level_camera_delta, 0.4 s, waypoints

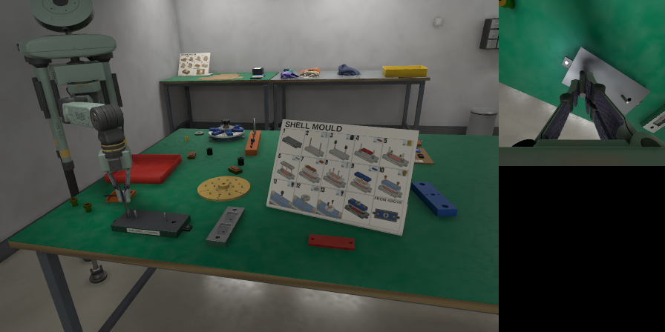R -408 450 901, 0 100 0, 96 0 28, 9. Base. Camera 552, -2 38 92, 100 5 0

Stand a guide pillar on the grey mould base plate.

R500503499500500501491 B500500500
